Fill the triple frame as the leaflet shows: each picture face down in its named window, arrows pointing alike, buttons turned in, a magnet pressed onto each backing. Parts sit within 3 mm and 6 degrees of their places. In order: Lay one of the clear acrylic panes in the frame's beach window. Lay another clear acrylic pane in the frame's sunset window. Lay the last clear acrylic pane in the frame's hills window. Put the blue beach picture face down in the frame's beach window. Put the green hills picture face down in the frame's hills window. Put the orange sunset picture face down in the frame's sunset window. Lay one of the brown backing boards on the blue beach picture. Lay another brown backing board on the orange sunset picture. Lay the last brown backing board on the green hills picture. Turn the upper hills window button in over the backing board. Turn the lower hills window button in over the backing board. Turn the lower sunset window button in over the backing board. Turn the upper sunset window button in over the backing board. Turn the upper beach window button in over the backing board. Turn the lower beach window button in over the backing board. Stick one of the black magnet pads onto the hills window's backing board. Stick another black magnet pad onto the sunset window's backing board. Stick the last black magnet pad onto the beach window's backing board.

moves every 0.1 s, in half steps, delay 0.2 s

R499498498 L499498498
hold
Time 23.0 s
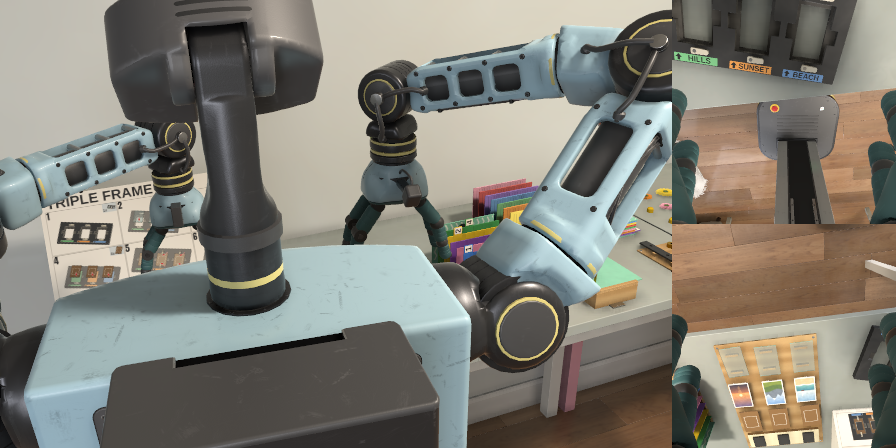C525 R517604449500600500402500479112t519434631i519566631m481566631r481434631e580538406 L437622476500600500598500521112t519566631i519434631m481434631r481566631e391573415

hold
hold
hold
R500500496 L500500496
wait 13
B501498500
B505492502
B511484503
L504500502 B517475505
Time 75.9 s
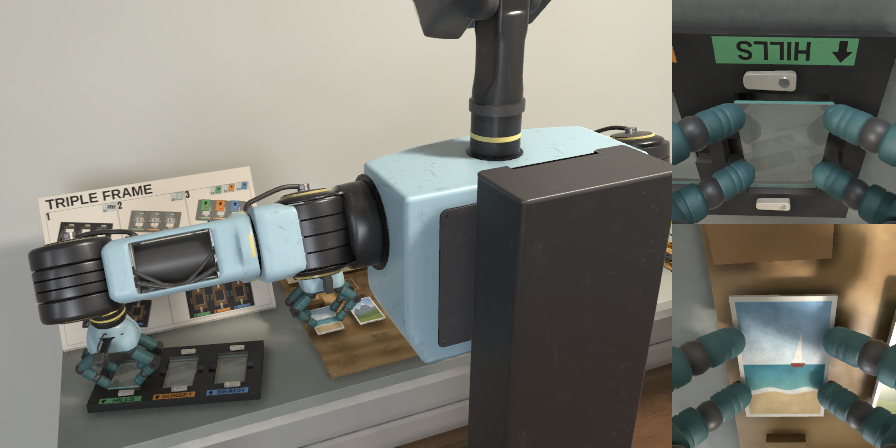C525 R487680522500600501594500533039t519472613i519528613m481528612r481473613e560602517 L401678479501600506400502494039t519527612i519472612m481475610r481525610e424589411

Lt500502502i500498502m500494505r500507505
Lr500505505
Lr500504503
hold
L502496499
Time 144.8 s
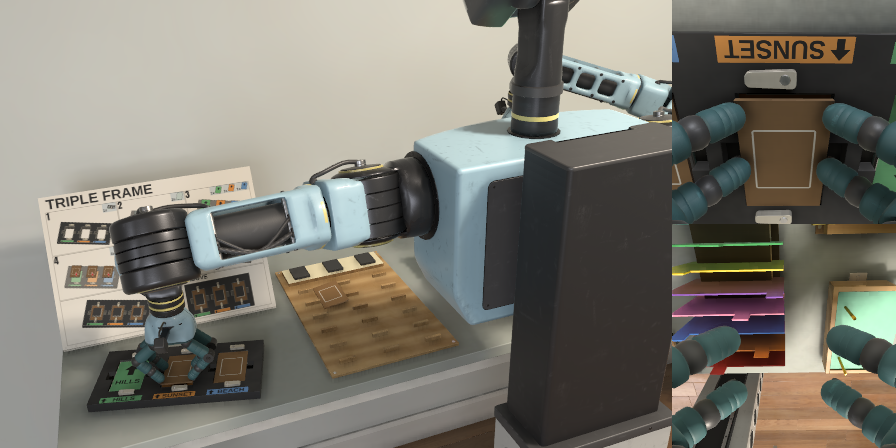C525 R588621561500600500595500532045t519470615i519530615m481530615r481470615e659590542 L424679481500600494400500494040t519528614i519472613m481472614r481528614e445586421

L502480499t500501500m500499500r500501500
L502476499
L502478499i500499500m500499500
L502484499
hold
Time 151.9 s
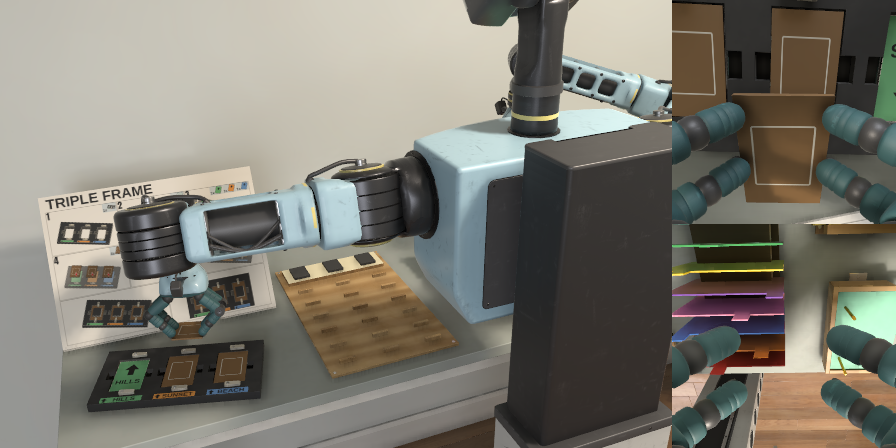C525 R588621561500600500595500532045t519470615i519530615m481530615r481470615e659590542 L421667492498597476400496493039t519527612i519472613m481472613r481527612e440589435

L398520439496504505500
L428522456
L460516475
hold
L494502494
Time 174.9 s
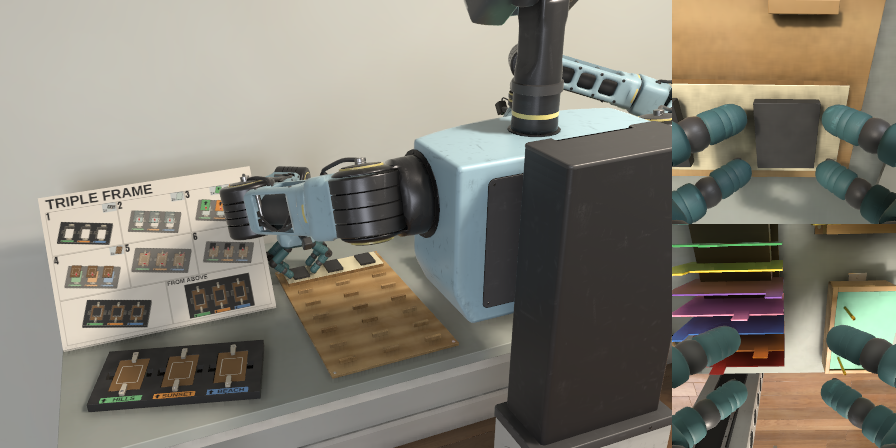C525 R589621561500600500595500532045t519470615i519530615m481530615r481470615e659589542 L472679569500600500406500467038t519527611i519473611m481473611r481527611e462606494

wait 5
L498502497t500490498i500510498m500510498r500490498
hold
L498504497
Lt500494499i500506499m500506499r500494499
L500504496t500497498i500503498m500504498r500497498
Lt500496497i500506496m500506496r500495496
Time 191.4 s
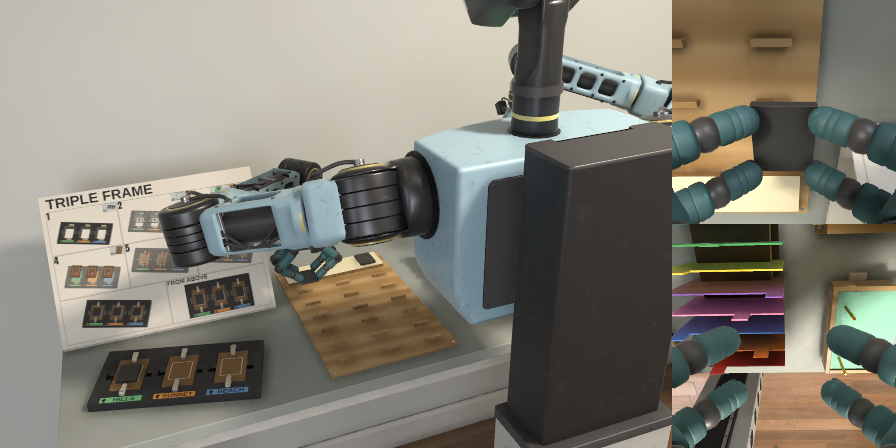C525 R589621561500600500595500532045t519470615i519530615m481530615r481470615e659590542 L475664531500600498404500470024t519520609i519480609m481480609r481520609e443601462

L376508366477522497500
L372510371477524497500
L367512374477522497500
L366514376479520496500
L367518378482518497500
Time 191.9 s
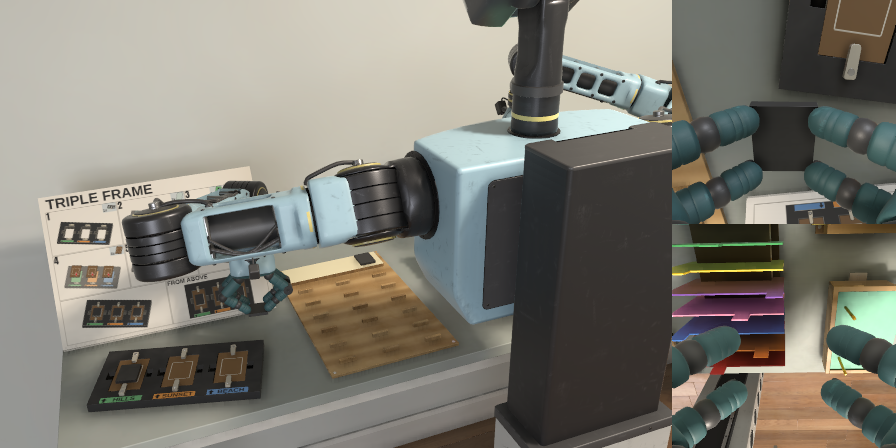C525 R588621561500600500595500532045t519470615i519530615m481530615r481470615e659590542 L454666507502599486401499483024t519520609i519480609m481480609r481520609e440594443

L373524384487514498500
L383528394
L409532419
L440530444497502502500
L467522471
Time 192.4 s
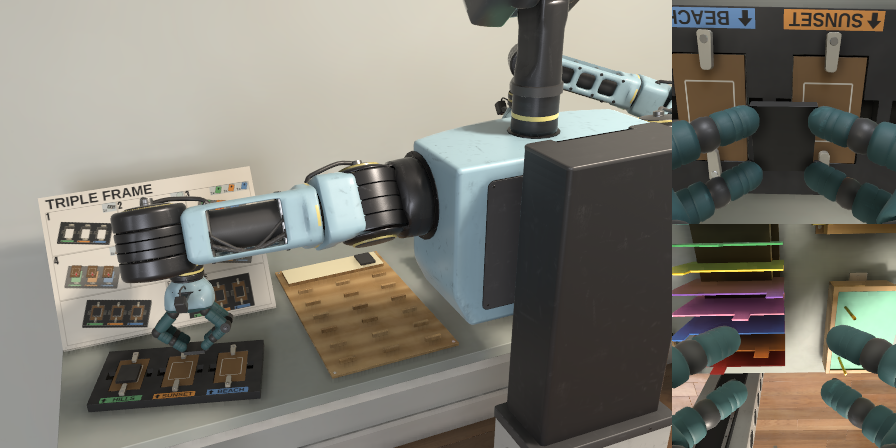C525 R588621561500600500595500532045t519470615i519530615m481530615r481470615e659590542 L428671483502597476400501493024t519520609i519480609m481480609r481520609e442587428

hold
hold
L501500497
hold
hold
hold
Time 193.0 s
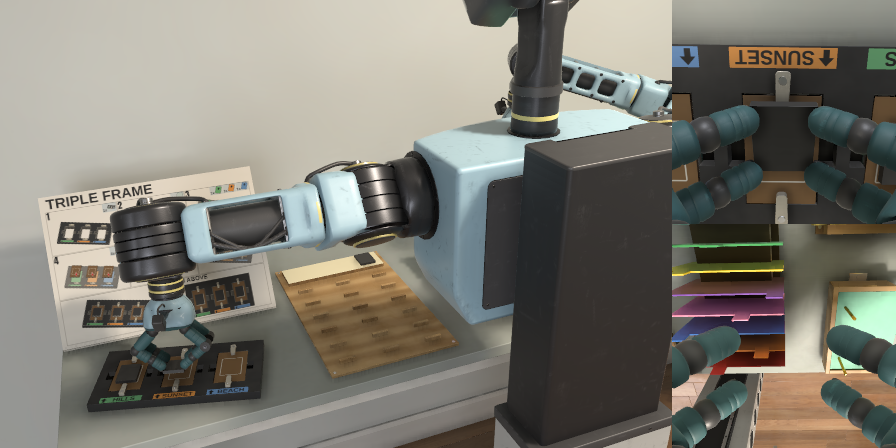C525 R588621561500600500595500532045t519470615i519530615m481530615r481470615e659590542 L423674480502597475400500494024t519520609i519480609m481480609r481520609e442587428

hold
L505498501
hold
Lt500497498i500504498m500506496r500495497
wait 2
L501502513513500502500
L501506525526500501500
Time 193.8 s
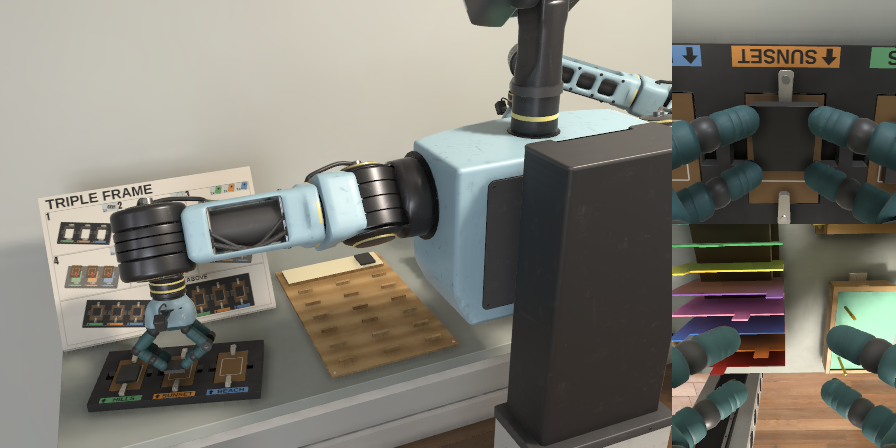C525 R588621561500600500595500532045t519470615i519530615m481530615r481470615e659590542 L424674480501597475400500494024t519520609i519480609m481480609r481520609e442587428

L500512528536500502500
L500516523539500503500
L499518514532500503500
L500518507523500500500
L502516503
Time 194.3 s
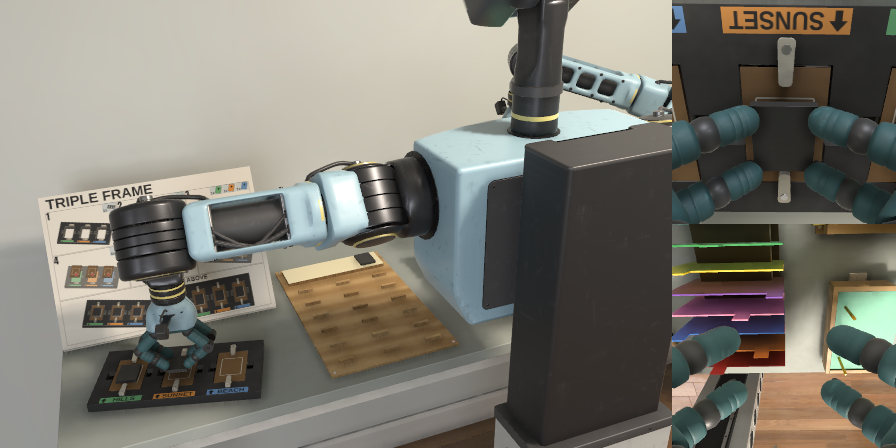C525 R588621561500600500595500532045t519470615i519530615m481530615r481470615e659590542 L423677485500600495400500494024t519520609i519480609m481480609r481520609e443584424

L501516502507500500500
L502516499
L502516499
L502516499
L501516497
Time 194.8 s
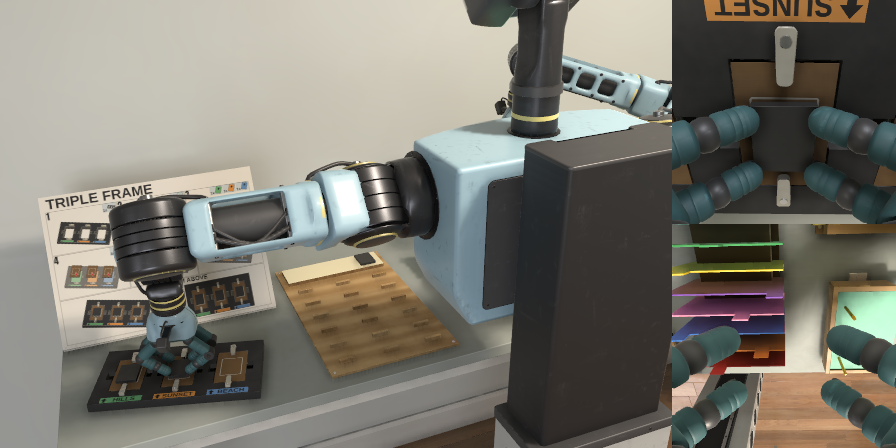C525 R589621561500600500595500532045t519470615i519530615m481530615r481470615e659590542 L423680486500600501400500494024t519520609i519480609m481480609r481520609e443584424

L501516497
hold
Lt500496499i500505498m500505498
L501514497
L501508497
L501504497
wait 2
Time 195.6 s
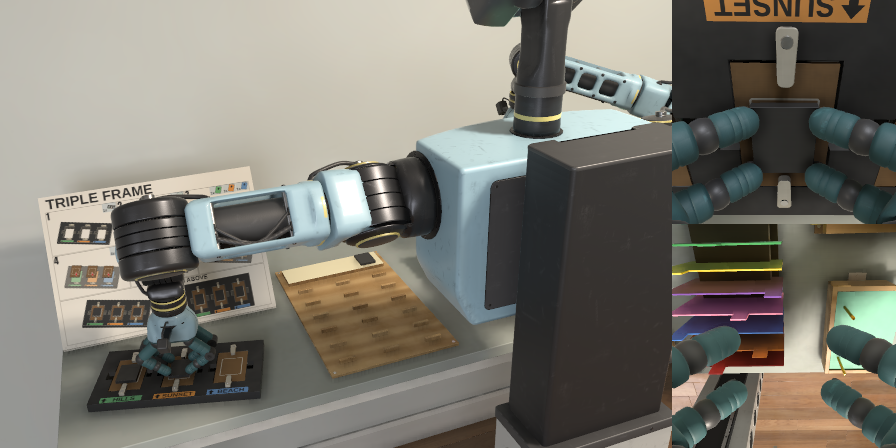C525 R589621561500600500595500532045t519470615i519530615m481530615r481470615e658590542 L423680486500600501400500494024t519520608i519480608m481480608r481520608e443584424

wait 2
L502502499t500498499i500503499m500503499r500497499
L502500499t500500499i500500499m500500499r500500499
L502496499t500502500i500498500m500498500r500502500
L501492497t500504501i500496501m500496501r500504501
L501482497t500506503i500494503m500494503r500507503
L502476496t500505503
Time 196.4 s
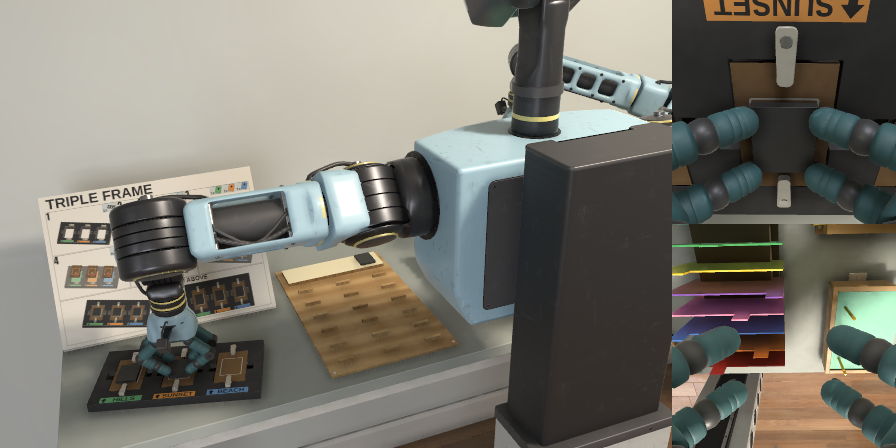C525 R588621561500600500595500532045t519470615i519530615m481530615r481470615e658590542 L423680486500600500400500494025t519521608i519479608m481479608r481521608e444584424

L503470498r500504502e503498489
L503468498t500502501i500498501m500498501
L502474499
hold
hold
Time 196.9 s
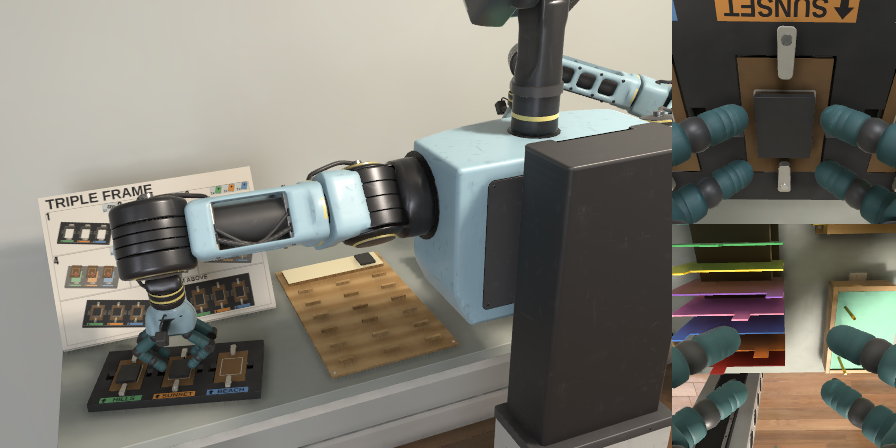C525 R588621561500600500595500532045t519470615i519530615m481530615r481470615e659590542 L423675486500600501400500494037t519526611i519474611m481474611r481527611e444583421

hold
hold
L514486508
L533474520
L570466545
L604466567500498500500
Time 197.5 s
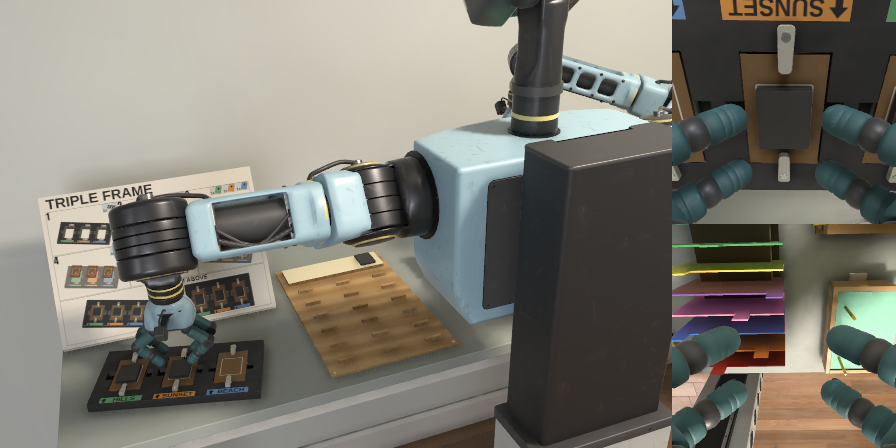C525 R588621561500600500595500532045t519470615i519530615m481530615r481470615e659590542 L424674486500600500400500494037t519527611i519473611m481473611r481527611e445583421

L630470584500496500500
L642476594500494500500
L646484596500492500500
L647488598502490499500
L646490600502488499500
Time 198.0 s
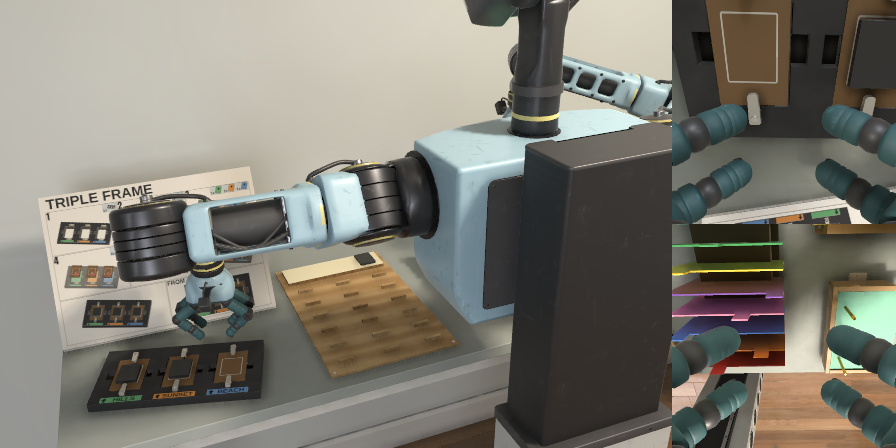C525 R588621561500600500595500532045t519470615i519530615m481530615r481470615e659590542 L442668499499600500400499492037t519527611i519473611m481473611r481527611e442586427

L648492599502486499500e497560631
L646494600502486499500e510556645
L646494600502486499500
L645496603500486500500
L643498604499486498500
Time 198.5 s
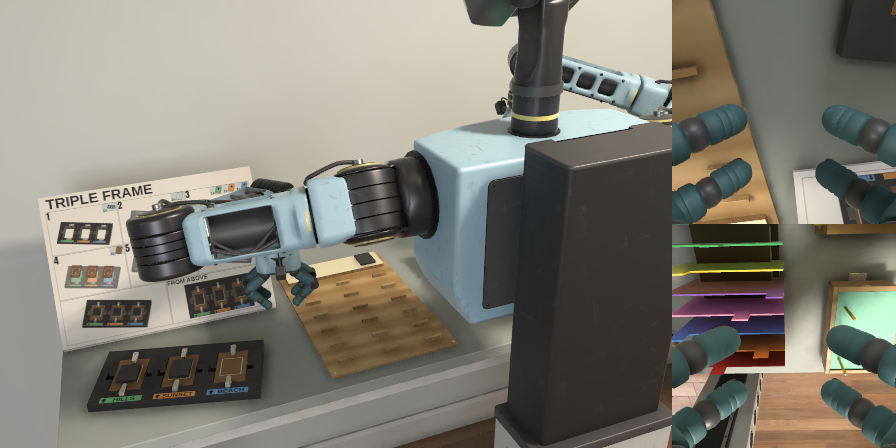C525 R588621561500600500595500532045t519470615i519530615m481530615r481470615e659590542 L473666521499600500401499483037t519527611i519473611m481473611r481527611e441599455

L643498607502486499500
L637500610502486499500
L631502618502488499500
L617502626502488499500e612514629
L582504642502490499500e615498616
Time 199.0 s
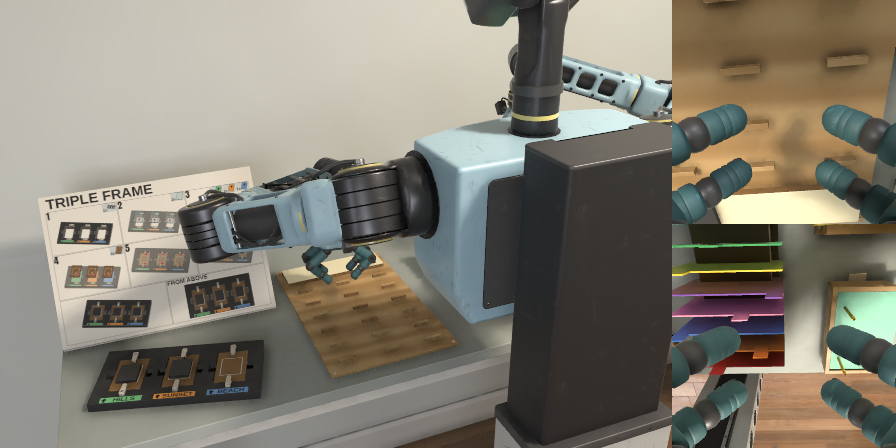C525 R589621561500600500595500532045t519470615i519530615m481530615r481470615e659590542 L500666542499600499403499474037t519527611i519473611m481473611r481527611e455608485

L545506654503492498500
L507512656504494500500
L483524642
L476534602
L479538560
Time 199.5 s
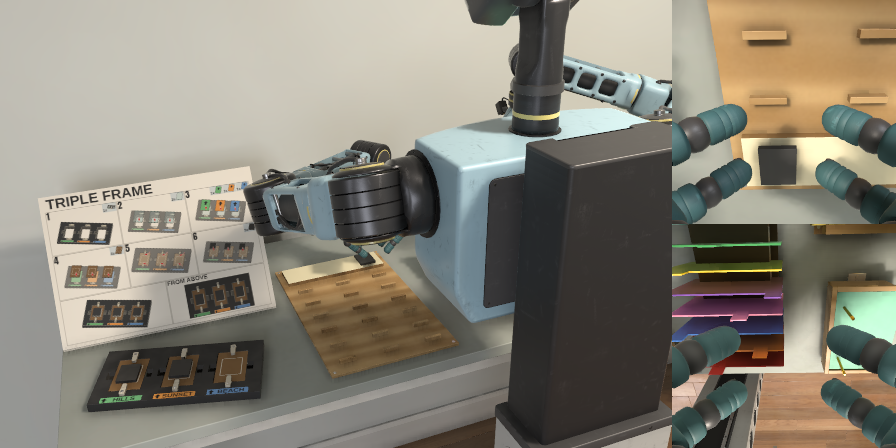C525 R589621562500600500595500532045t519470615i519530615m481530615r481470615e659590542 L513667571500600499405499468037t519527611i519473611m481473611r481527611e478607506

L486530527
hold
hold
hold
hold
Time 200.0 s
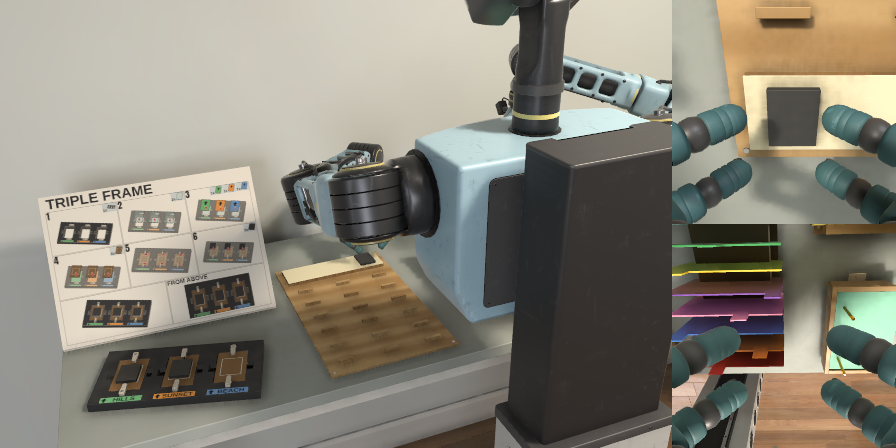C525 R589621561500600500595500532045t519470615i519530615m481530615r481470615e659590542 L510673581500600500405500468037t519527611i519473611m481473611r481527611e486607509

hold
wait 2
L497500495
L495500496
hold
L497498495
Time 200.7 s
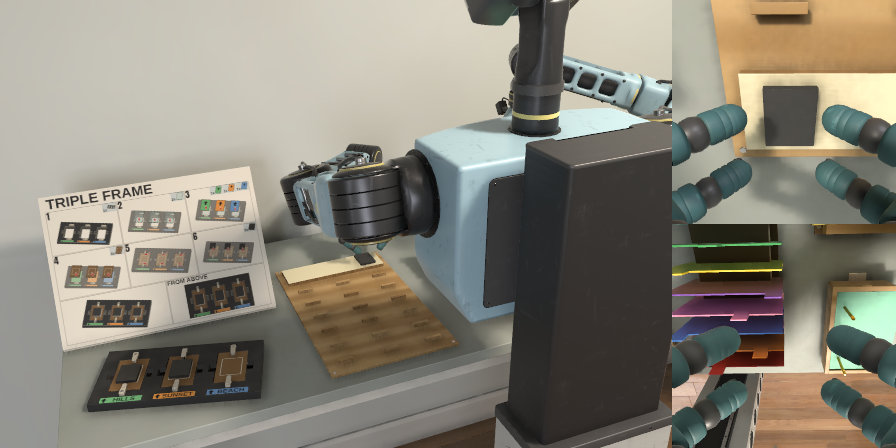C525 R589621562500600500595500532045t519470615i519530615m481530615r481470615e659590542 L510673581499600500405500468037t519527611i519473611m481473611r481527611e486607509

hold
hold
hold
L498508497
L495516496499498498500
L495526496
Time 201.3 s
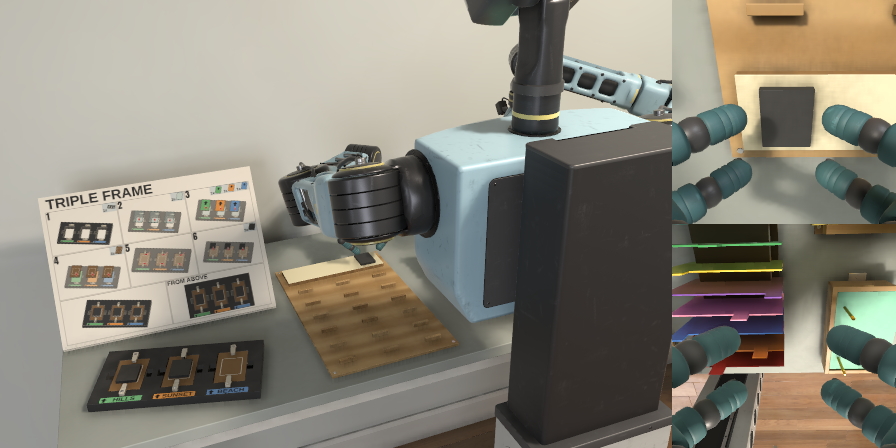C525 R589621562500600500595500532045t519470615i519530615m481530615r481470615e659590542 L509673581499600501405500468037t519527611i519473611m481473611r481527611e485607509

L496530498
L496526498
L498520497
hold
hold
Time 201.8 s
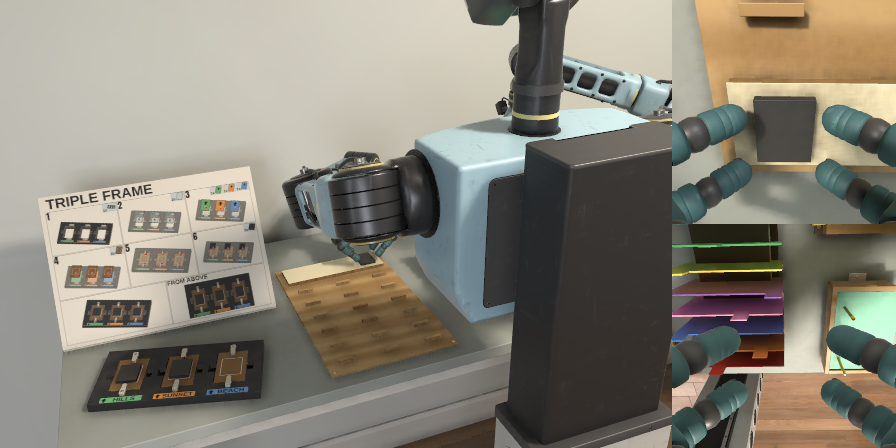C525 R589621562500600500595500532045t519470615i519530615m481530615r481470615e659590542 L509678581500600500406500467037t519527611i519473611m481473611r481527611e487609509

hold
hold
L499500498t500496498i500504498m500504498r500496498
L499502498t500490498i500510498m500510498r500490498
L499504498i500510498
Lt500495499i500504499m500504499
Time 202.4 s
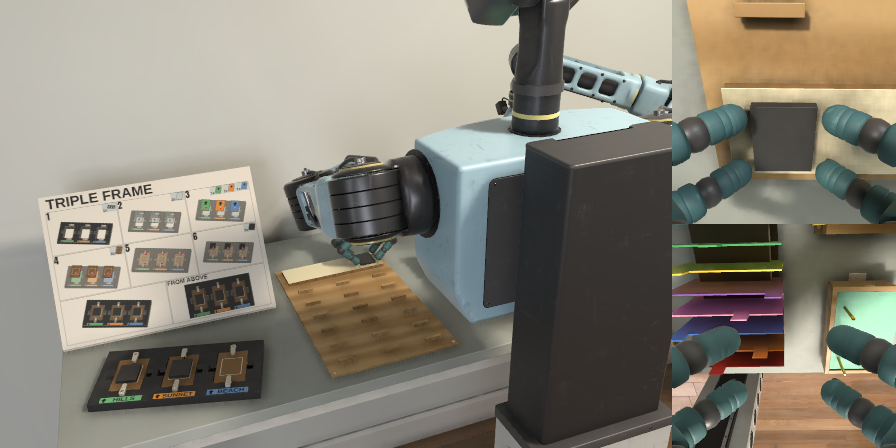C525 R589621562500600500595500532045t519470615i519530615m481530615r481470615e659590542 L509680581500600500406500467034t519525610i519475610m481475610r481525610e488610509

Lt500497498i500504498m500504498r500500498
Lt500496497i500506496m500506496r500499497
Li500506497m500506497
Lt500496498
hold
hold
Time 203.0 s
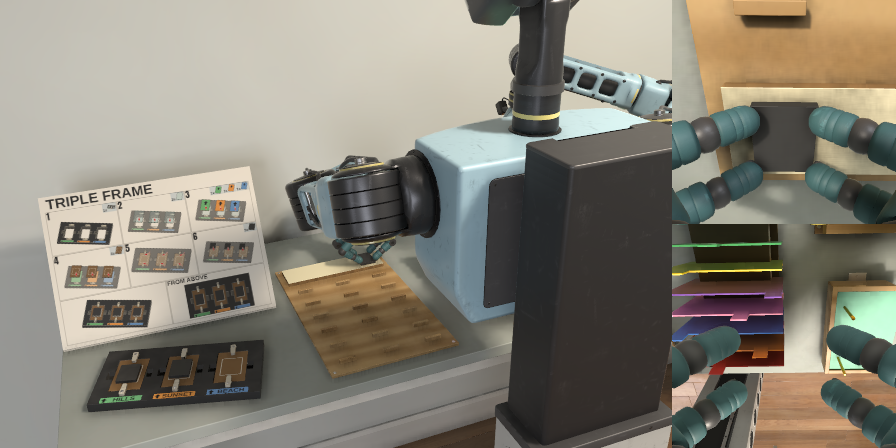C525 R589621561500600500595500532045t519470615i519530615m481530615r481470615e659590542 L509680581500600500406500467024t519520609i519480609m481480609r481520608e488610509

L498494497
L500484496
L500468496
L500454493
L488444468
L473440437e409488463
L453448398e374492434
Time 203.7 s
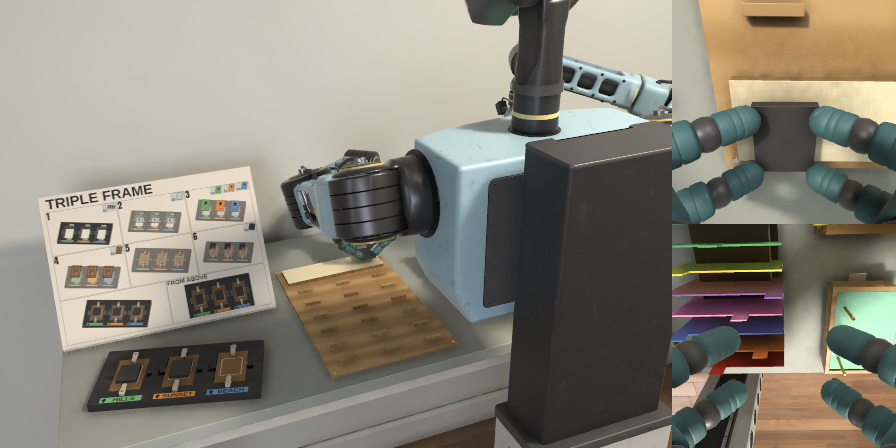C525 R589621562500600500595500532045t519470615i519530615m481530615r481470615e659590542 L509675581500600500406500467024t519520609i519480609m481480609r481521608e486609509

L433460368e362496409
L422474349e364496389
L415482341497502499500e376492378
L412490343493506500500
L410494344487510498500
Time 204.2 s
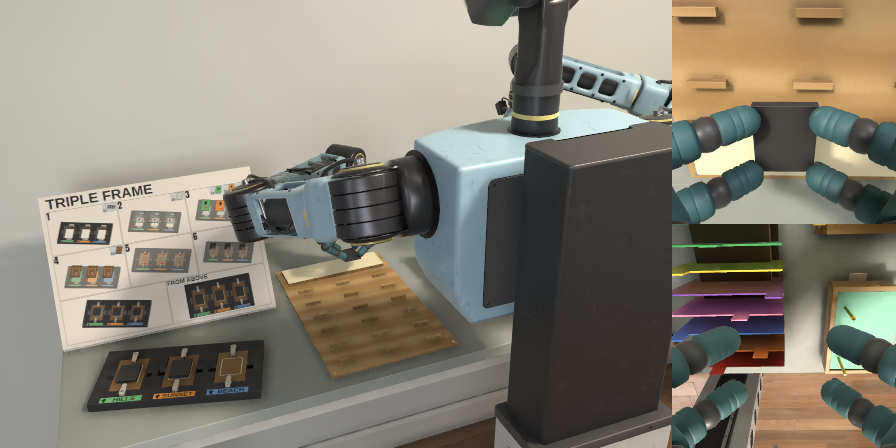C525 R589621561500600500595500532045t519470615i519530615m481530615r481470615e659590542 L497667558500600502406500467024t519520609i519480609m481480609r481521608e459607490

L406498346483514498500r500499500
L405500347480518498500
L403502348477520497500
L402504351476522495500
L400506355476522495500
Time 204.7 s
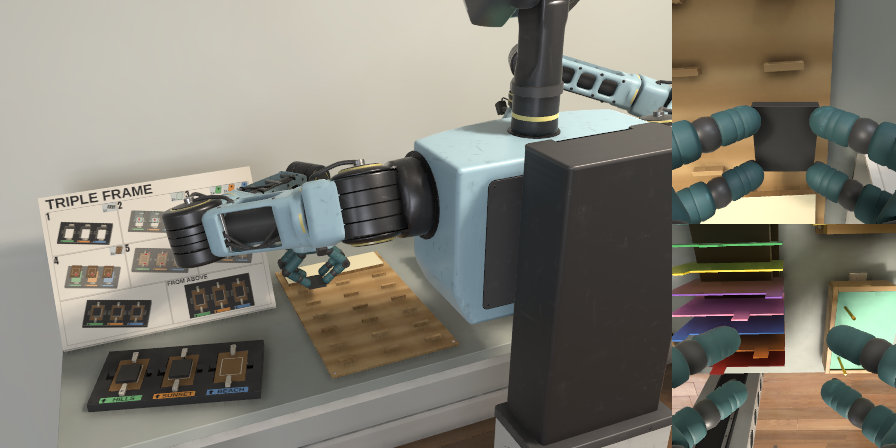C525 R588621561500600500595500532045t519470615i519530615m481530615r481470615e659590542 L479666528501600493403499476024t519520610i519481609m481481609r481521609e443603464

L398508356476522495500
L398512356479520496500
L398516356482518497500
L402520363486514499500
L409524375
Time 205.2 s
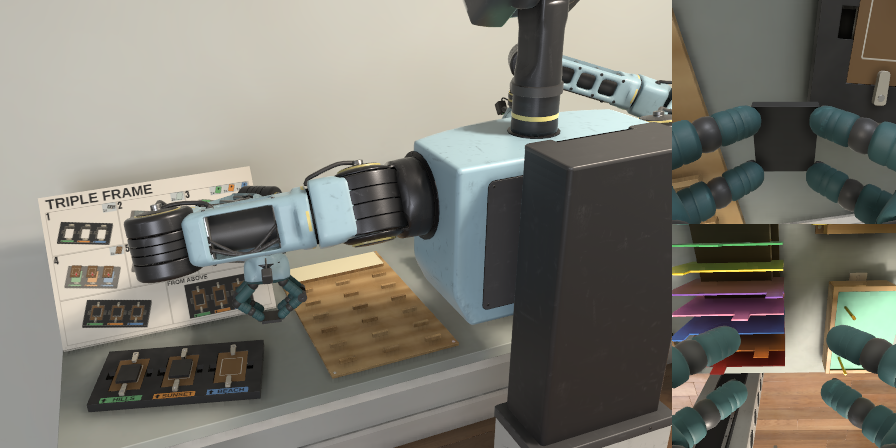C525 R588621561500600500595500532045t519470615i519530615m481530615r481470615e659590542 L460668500502598480401500490024t519520610i519481609m481481609r481521609e440593440

L431528404
L452528433
L475520464498502501500
hold
hold
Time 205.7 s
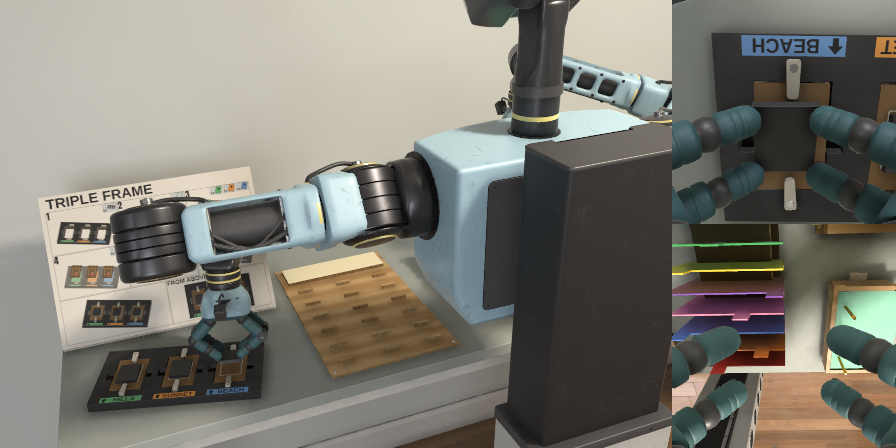C525 R588621561500600500595500532045t519470615i519530615m481530615r481470615e659590542 L446673482501597476400500494024t519520610i519481609m481481609r481521609e442586427

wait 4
L504498500
hold
L504498500
hold
hold
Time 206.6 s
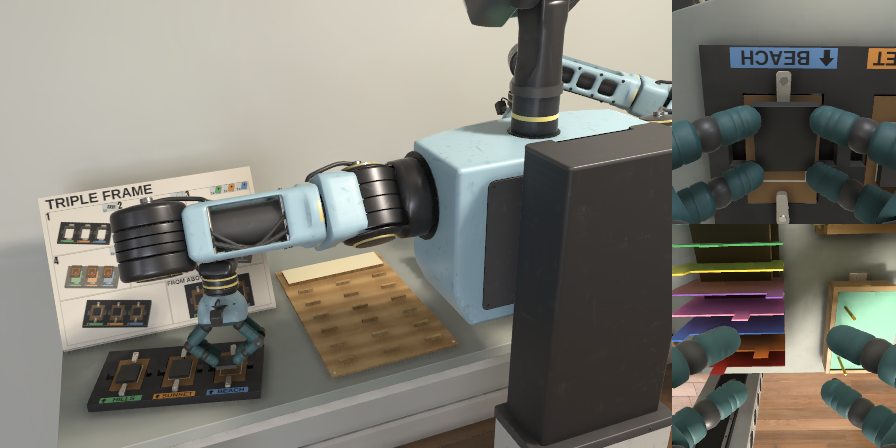C525 R588621561500600500595500532045t519470615i519530615m481530615r481470615e659590542 L446674481501597475400500494024t519520610i519481609m481481609r481521609e443586426

hold
L503504512512500500500
L502508524526500501500
L500514528536500502500
L500518523539500503500t500495497i500505497
L499520514532500503500
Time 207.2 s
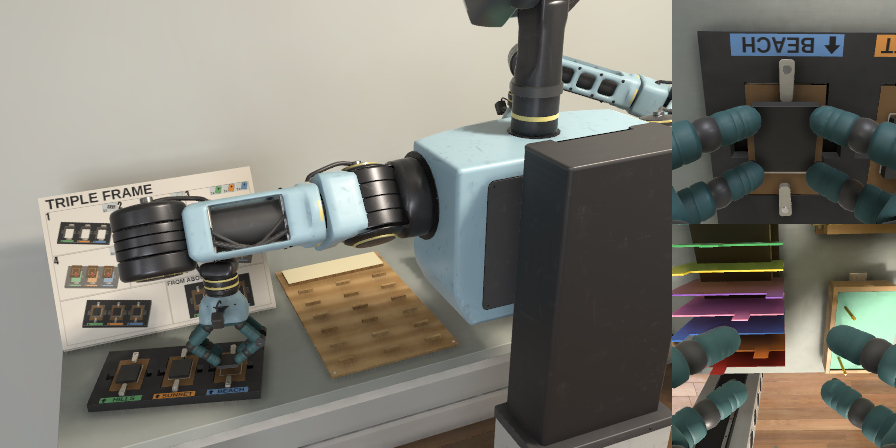C525 R588621561500600500595500532045t519470615i519530615m481530615r481470615e659590542 L446675484501599485400500494024t519520610i519481609m481481609r481521609e443585425

L502520508524500502500
L502518503
L501514502
L502516499
L502516499
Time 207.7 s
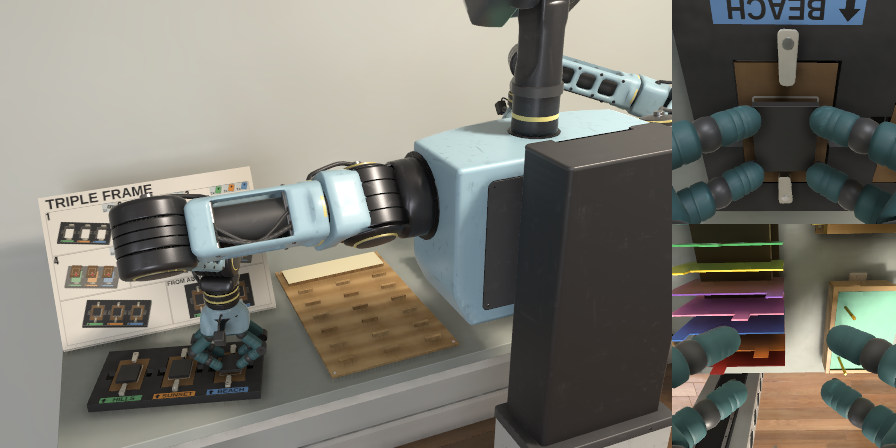C525 R588621561500600500595500532045t519470615i519530615m481530615r481470615e659590542 L446679487499600500400499494024t519520610i519481609m481481609r481521609e444583422

L501516497
L501518497
hold
Lt500495499r500497499
hold
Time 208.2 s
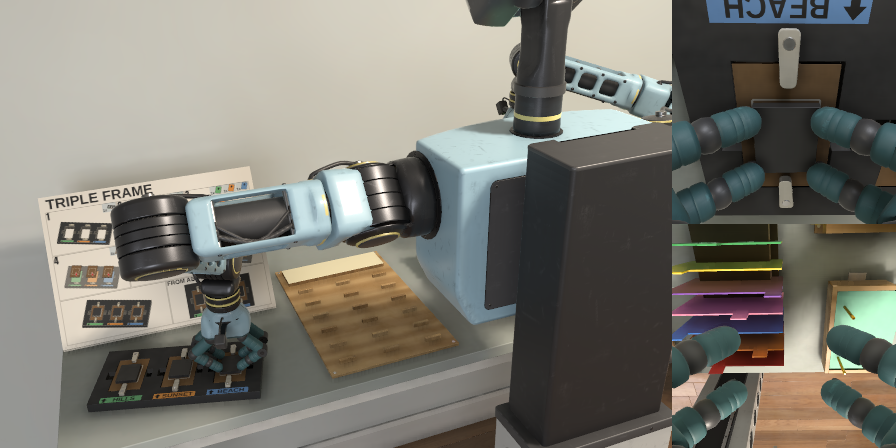C525 R589621561499600500595500532045t519470615i519530615m481530615r481470615e658590542 L446680487499600501400499494024t519521608i519481608m481481608r481521608e444583423

L501514497
L501510497
L501504497
hold
L501504497
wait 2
L501502497t500498499i500502499m500502499r500499499
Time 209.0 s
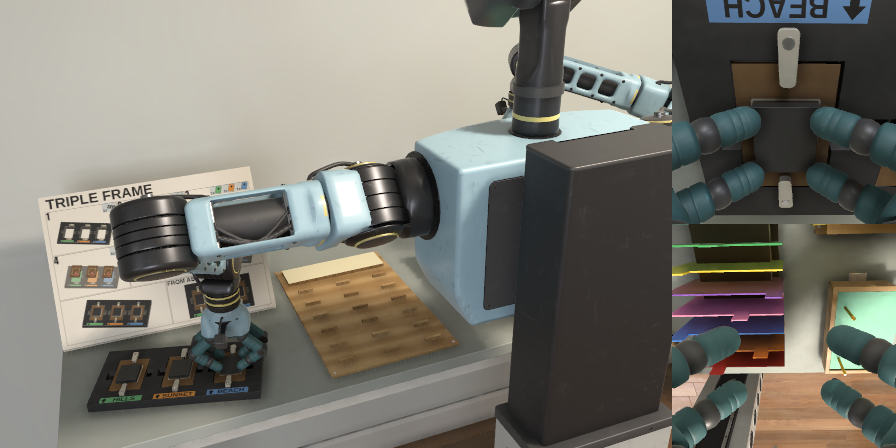C525 R589621561500600500595500532045t519470615i519530615m481530615r481470615e658590542 L446680487499600500400499494024t519521609i519481608m481481609r481521609e444583423

L501500497t500500499i500500499m500500499r500500499
L501498497t500502500i500498500m500498500r500502500
L501492497t500504501i500496500m500496500r500504501
L501484497t500506503i500493503m500492503r500505503
L502476499m500494503r500505503
L503470498r500503502
L502468499m500498501
L502476499
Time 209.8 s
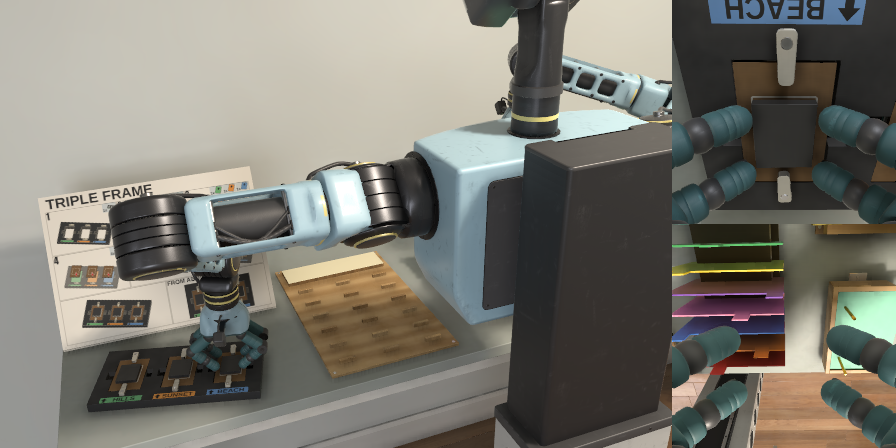C525 R588621561500600500595500532045t519470615i519530615m481530615r481470615e659590542 L446677487499600500400499494036t519526611i519475610m481474611r481526611e445582421

hold
hold
hold
hold
L497480495t500512511i500486513m500487513r500514513e505500485
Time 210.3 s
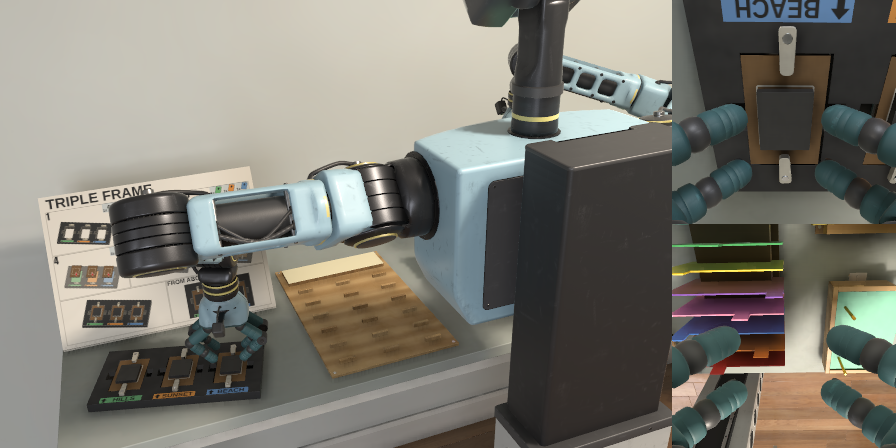C525 R588621561500600500595500532045t519470615i519530615m481530615r481470615e658590542 L446674487499600500400499494037t519527611i519474611m481473611r481526611e445581420

L490458490t500521519i500478520m500478520r500522520
L471426478493500500500t500522517r500520517
L451402464486500499500
L434388450476500498500t500508503i500491503m500491503r500509503
L423386443471500498500i500494501
L421392439473500497500
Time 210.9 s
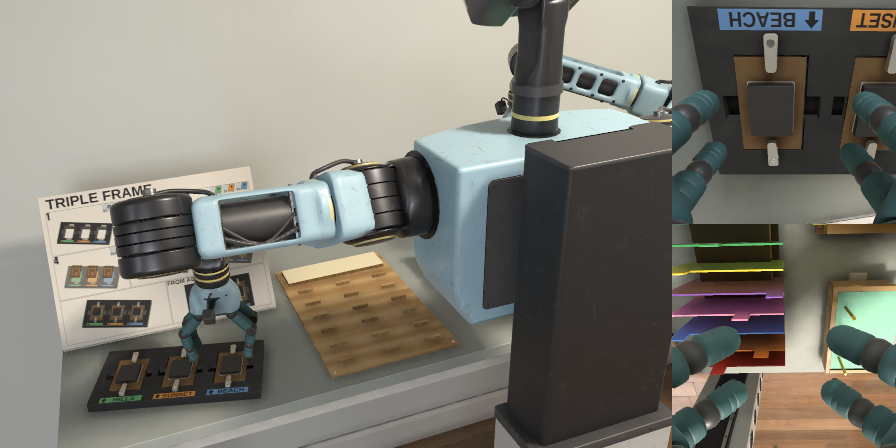C525 R588621561500600500595500532045t519470615i519530615m481530615r481470615e659590542 L442665484499600498400499494081t519549630i519453630m481453630r481547630e448579416

L423400443477500497500
L437422451485500497500
L455444462490500499500
L474468476
hold
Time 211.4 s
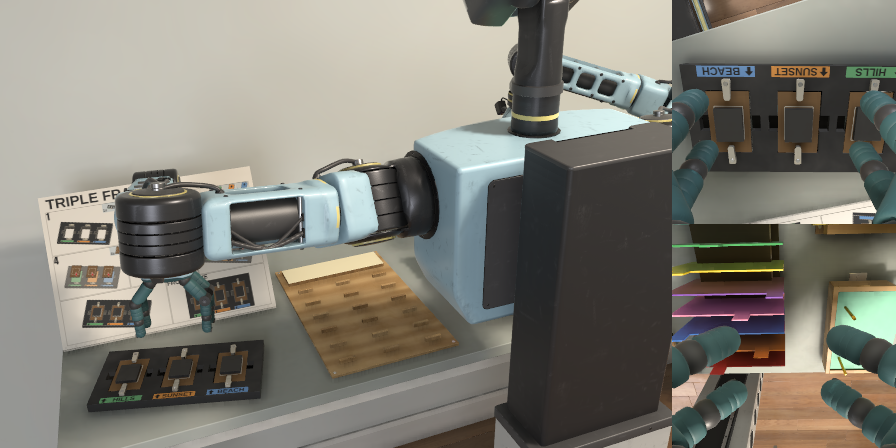C525 R588621561500600500595500532045t519470615i519530615m481530615r481470615e659590542 L427644473502598482400500494090t519553631i519447631m481447631r481553631e451575411

hold
hold
hold
L502498499
hold
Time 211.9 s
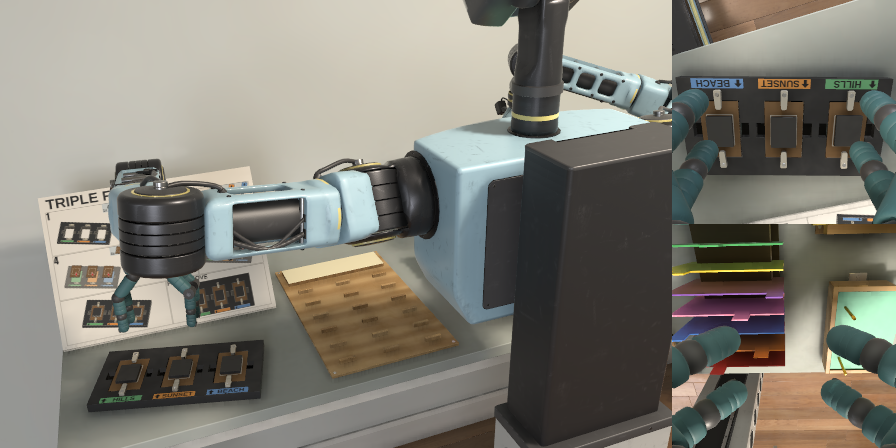C525 R588621561500600500595500532045t519470615i519530615m481530615r481470615e659590542 L424641470502598480400500494090t519553631i519447631m481447631r481553631e451575411

hold
hold
hold
hold
hold
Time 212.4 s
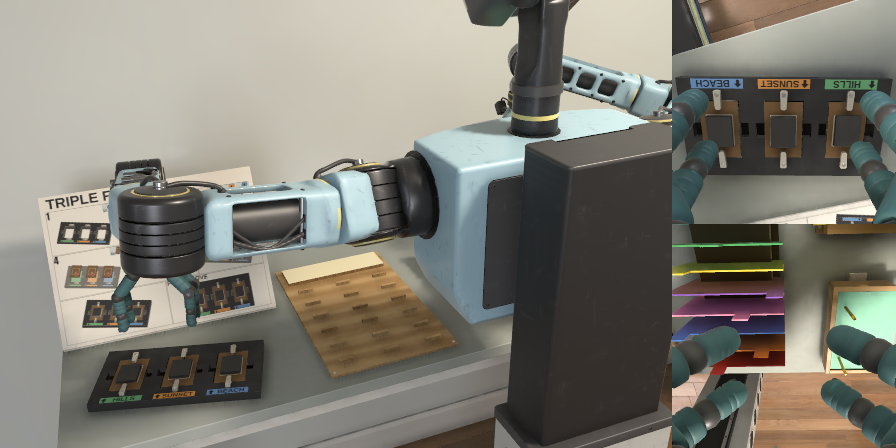C525 R588621561500600500595500532045t519470615i519530615m481530615r481470615e659590542 L424641471501598480400500494090t519553631i519447631m481447631r481553631e451575411

done
